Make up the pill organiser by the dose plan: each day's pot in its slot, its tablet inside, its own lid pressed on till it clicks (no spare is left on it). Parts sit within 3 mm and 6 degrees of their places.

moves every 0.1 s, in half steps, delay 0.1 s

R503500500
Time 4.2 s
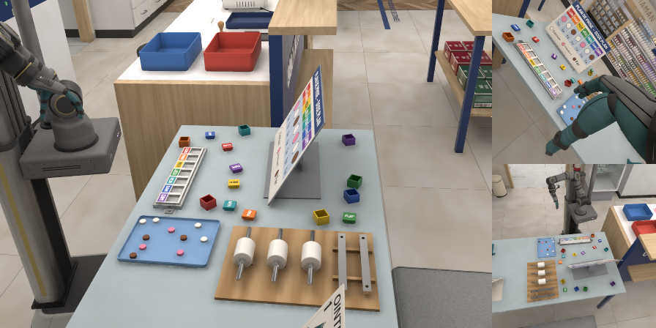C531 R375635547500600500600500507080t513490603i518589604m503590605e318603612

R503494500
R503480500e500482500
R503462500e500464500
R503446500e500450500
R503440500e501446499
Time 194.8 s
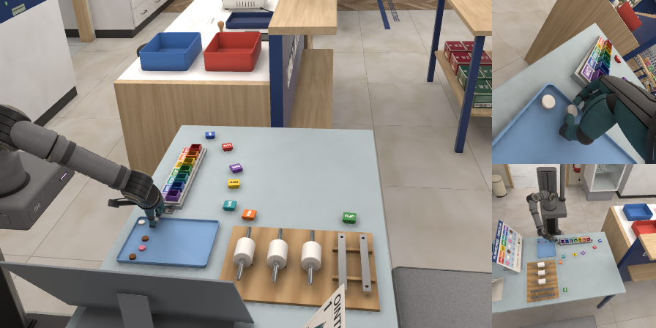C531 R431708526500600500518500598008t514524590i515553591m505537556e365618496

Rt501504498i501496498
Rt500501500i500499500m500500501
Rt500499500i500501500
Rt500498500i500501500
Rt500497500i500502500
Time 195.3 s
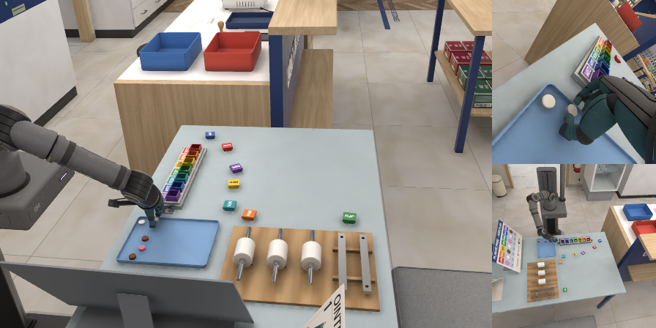C531 R431708526500600500518500598010t514523590i515554592m505537556e365618496

Rt499497500i499503500
Rt499494500i499507500m500500501
Rm500500504
Rm500500505
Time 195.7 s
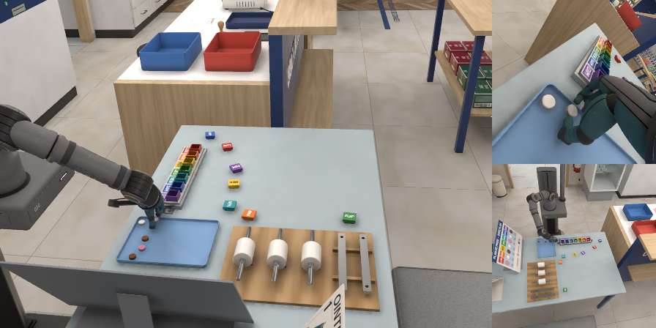C531 R431708526499600500518501598018t513518590i514560592m505537557e365618496

Rm500500505
R500494500
R500470500
R500444500
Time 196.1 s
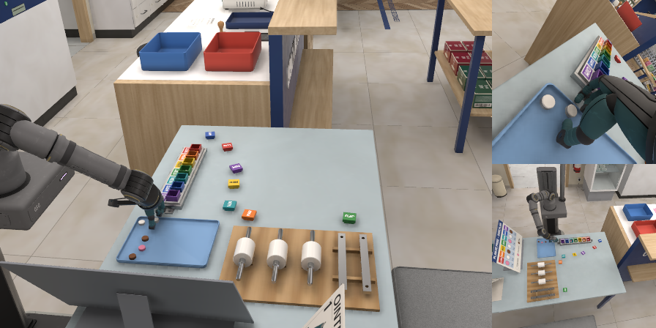C531 R431708526499600499518501598020t513516590i514562592m505537562e365618496

R499424499
R499426499501502499500
R500450500
R500476500
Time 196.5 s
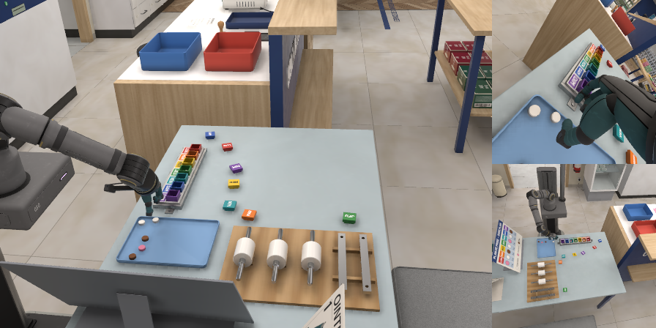C531 R431695526500600500519500598020t513516590i514562592m505537562e361610497

Rm500500501
hold
hold
R500522500
R500544500t501503500i500498500
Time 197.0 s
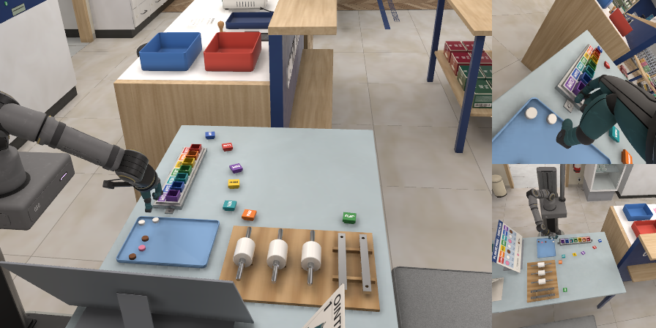C531 R431695526500600500519500598020t513516590i514562592m505537563e361610497

R500558500t500502500i500498499m500500499
R500558500t500504499i500495498m500500498
R500552500t500499500i500499500m499500500
R500542500t500502500i500498500m500500499
